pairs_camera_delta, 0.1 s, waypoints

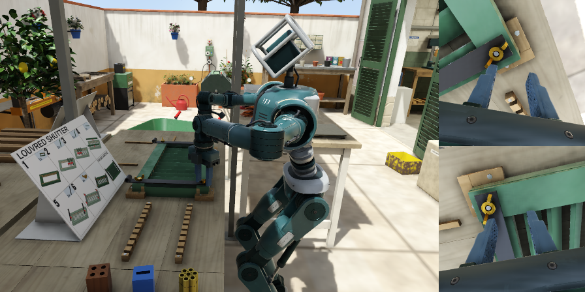R -72 -29 1529, -3 94 34, 0 34 -94, 40. L -56 122 1108, -2 94 34, 74 24 -63, 40. Base. Camera 569, 3 -94 -34

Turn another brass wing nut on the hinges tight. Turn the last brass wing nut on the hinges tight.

R: position x=+10 y=-5 z=+17 rotation rx=+0.2 ry=-0.5 rz=+0.0 grip=+1 | L: position x=-6 y=-6 z=+18 rotation rx=+0.0 ry=-0.6 rz=+0.2 grip=+1 | base forward=+0 left=+0 turn_left=+0.0
